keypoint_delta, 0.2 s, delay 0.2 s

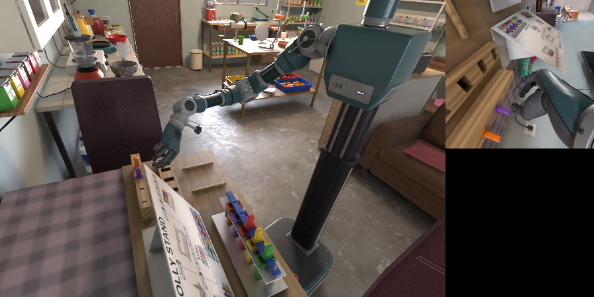R -203 521 638, -70 65 -31, 41 0 -91, 20, tips 15 29 124, 24 64 125, 6 64 125, -10 40 66, -21 39 59. Camera 673, 3 58 82, 100 -6 0

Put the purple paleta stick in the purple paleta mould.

R484509511489489500493489492t500500500i500500500m500500500r500500501l501500500
